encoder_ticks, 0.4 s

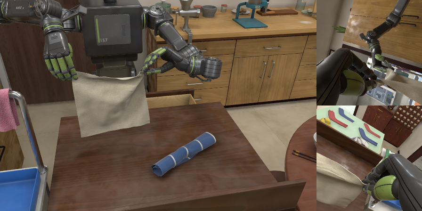R joints 118 42 -100 92 82 -61 57, 596 -159 1085, 14 20 -97, 99 1 14, 0, tips 15 43 125, 22 53 126, 4 46 125, -12 47 122, -28 49 109. L joints 68 18 -24 47 132 -88 -110, 599 74 1087, 28 -91 -31, 56 42 -72, 0, tips 14 -40 125, 21 -52 126, 4 -45 125, -13 -47 122, -28 -49 110. Torso joints 338. Base. Camera 1435 -62 1496, -82 18 -54, 20 98 1
3390,2531,910,3092,2977,1349,2699,0,15,43,125,22,53,126,4,46,125,-12,47,122,-28,49,109,2824,2251,1769,2582,3548,1049,800,0,14,-40,125,21,-52,126,4,-45,125,-13,-47,122,-28,-49,110,338,0,0,2048

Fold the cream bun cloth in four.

3390,2532,910,3092,2977,1349,2698,0,16,54,121,20,44,123,5,44,124,-12,47,122,-28,49,109,2824,2251,1769,2582,3548,1049,800,0,16,-53,121,20,-43,123,4,-44,124,-13,-47,122,-28,-49,110,338,0,0,2048
